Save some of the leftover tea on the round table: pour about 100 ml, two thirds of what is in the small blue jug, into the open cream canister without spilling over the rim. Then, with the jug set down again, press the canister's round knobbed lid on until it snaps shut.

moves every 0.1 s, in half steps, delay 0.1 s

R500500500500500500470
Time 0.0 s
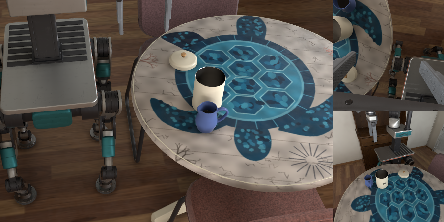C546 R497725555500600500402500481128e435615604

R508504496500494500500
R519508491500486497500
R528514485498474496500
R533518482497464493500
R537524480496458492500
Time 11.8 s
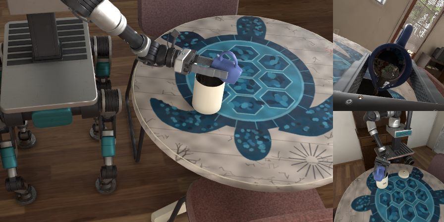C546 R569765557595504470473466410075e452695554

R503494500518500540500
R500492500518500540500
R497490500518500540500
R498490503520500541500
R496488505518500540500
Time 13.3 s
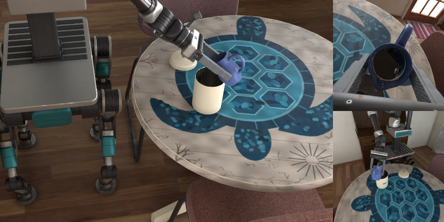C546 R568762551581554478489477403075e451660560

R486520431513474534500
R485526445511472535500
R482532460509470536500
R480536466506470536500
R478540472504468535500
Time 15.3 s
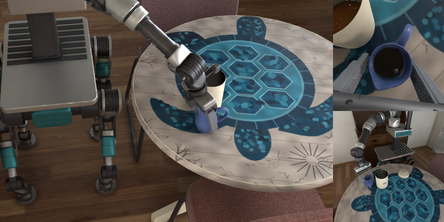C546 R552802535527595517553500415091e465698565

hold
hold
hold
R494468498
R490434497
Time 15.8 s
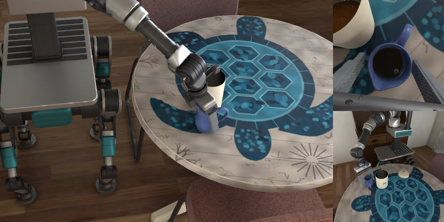C546 R553802535527595517553500415094e465698566

R486394499
R481378513
R476376540500502503500
R472388569499504504500
R473414599499510509500
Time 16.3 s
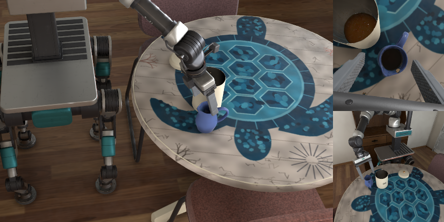C546 R549780538527595516552499415094e461677563

R472442621497516510460
R475470635497520515460
R474486639496524516467
R477496641496526519500
R477500641496526519500
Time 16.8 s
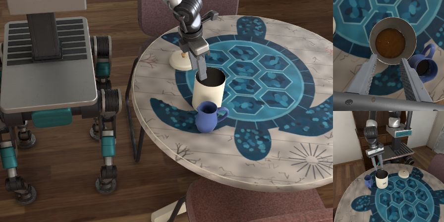C546 R544770563521597510541501409046e460651575

R477502641496526519500
R478502640494526518500
R477502641494526518500e533470618
R477504641494526518500
R478516640496524516500
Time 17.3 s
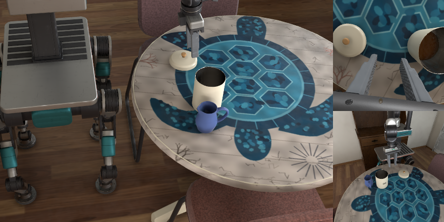C546 R539771593509600504522501403046e467642597

R479532635496522516500
R482560620496516512500
R485584603497510508500
R488600575
R492602549
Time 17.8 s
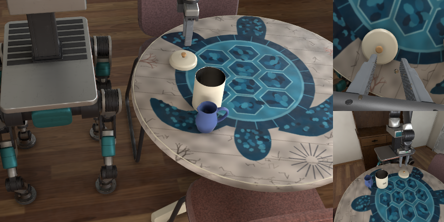C546 R535781618500600500510500400046e474644617

R496586526500502500500
R499568512
R501540506
hold
hold
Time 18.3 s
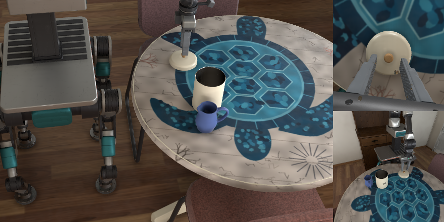C546 R535796623500600500509500400046e481655621

hold
hold
hold
R500504500500506500500
R500508497500512500500
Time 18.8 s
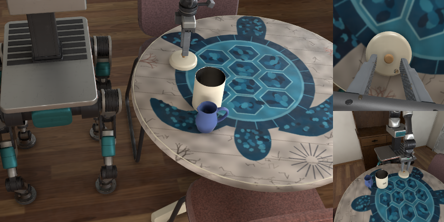C546 R535796623500600500508500400046e481655621

R500516497500520500500
R500522497500524500500
R500526500500526500500
R500526500500524500500
R502522501500520500500
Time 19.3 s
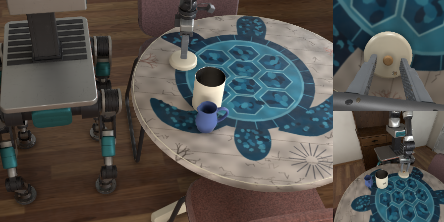C546 R534800623500600500494500400046e482658622

R500518500500514500500
R500512500
R498510499500504500500
hold
hold
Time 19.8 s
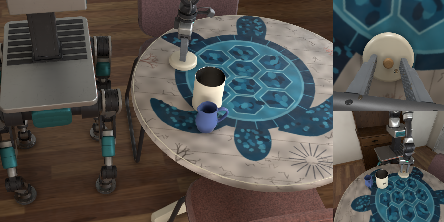C546 R534803623500600500485500401046e483661623

hold
R500500500500500500460
R500500500500500500460
R500500500500500500466
hold
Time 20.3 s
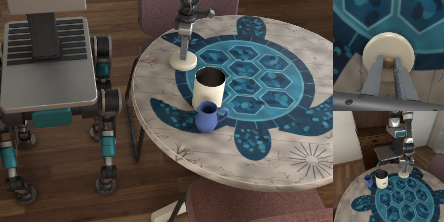C546 R534804623500600500485500401020e483661623

hold
hold
R501496498
R502472497
R503442492
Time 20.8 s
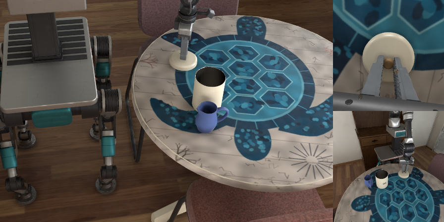C546 R534804623500600500485500401020e483661623

R506408482
R511386468
R517378448
R524378433
R528388417
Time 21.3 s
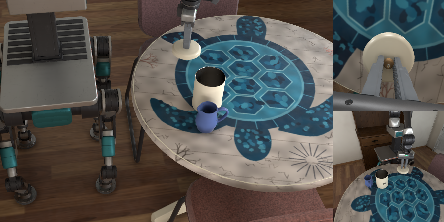C546 R537784617500600500485500401019e478649620

R531400409
R531420406
R529440412
R524462429
R519478447
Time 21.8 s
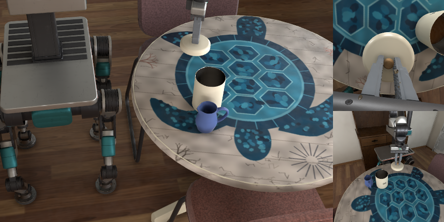C546 R543765599500600500485500401019e472643611

R511490468
hold
hold
hold
hold
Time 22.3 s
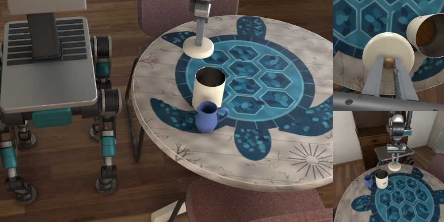C546 R545763593500600500485500401019e472644608

hold
hold
R507500480
R514500456
R524502429
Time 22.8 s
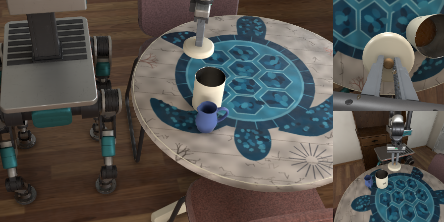C546 R545763592500600500485500401019e473644608

R530502411
R533504403
R534504399
R529508408
R525514422
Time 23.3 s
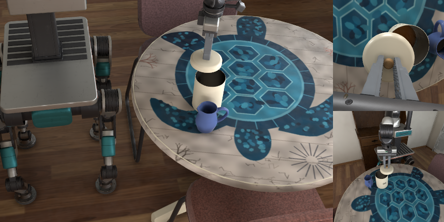C546 R551764573499600500485500401019e476654599

R518518444
R513522465
R507520483
R504518495
R501516498
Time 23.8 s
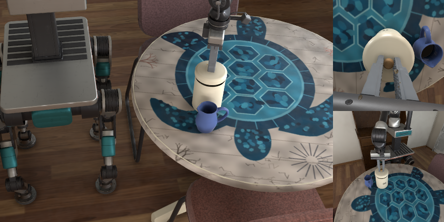C546 R554768564500600500485500401019e478665593

R500514500
R500514500
R500514500
hold
hold
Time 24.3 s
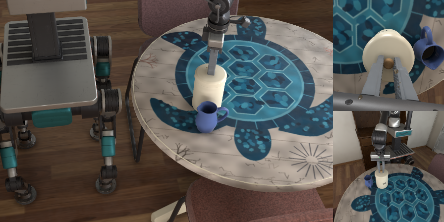C546 R555771564500600500485500401019e478667593

hold
hold
hold
hold
R500504500
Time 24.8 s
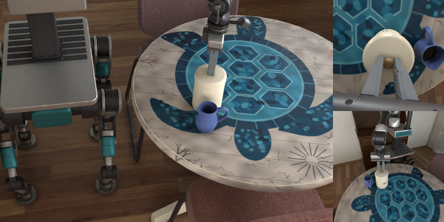C546 R555771564500600500485500401019e478667593

R500512500
R500518500
R500522500
R500522500
R498524499
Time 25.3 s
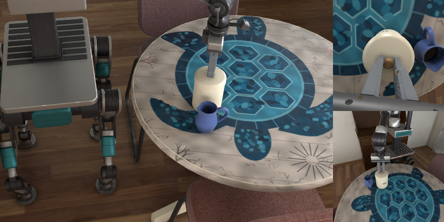C546 R555774564500600500485500401020e479668593

R498530499
R498536499
R498540499
hold
hold
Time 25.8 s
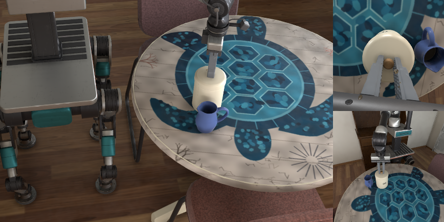C546 R555774564500600500485500401020e479669592

hold
R498530499
R498522499500500500524
R498520499
hold
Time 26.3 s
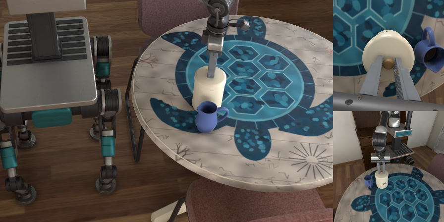C546 R555774564500600500485500401034e479669592

hold
R495514496499500502518
R494484498
R490450500
R485408504
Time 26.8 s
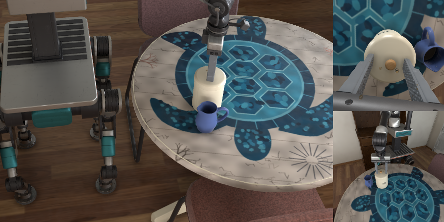C546 R554773564500600499485499401060e479668593

R481384509
R479390509
R479410509
R484442506
hold
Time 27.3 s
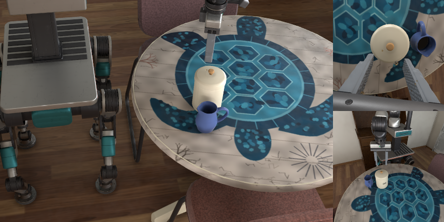C546 R551752565500600499485499401060e473653595

hold
hold
hold
hold
hold
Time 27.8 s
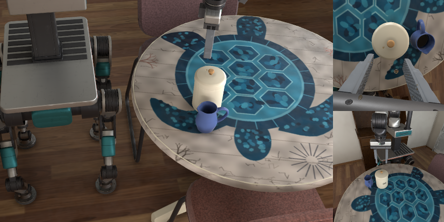C546 R550750565500600500485499401060e472650595

hold
hold
hold
hold
hold
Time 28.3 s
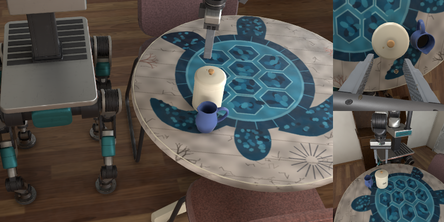C546 R550750565500600500485499401060e472650595

hold
hold
hold
hold
hold
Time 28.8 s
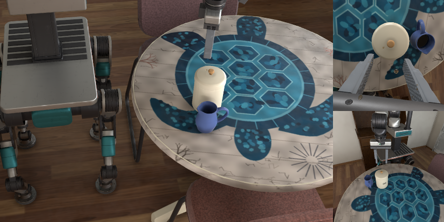C546 R550750565500600500485499401060e472650595

done
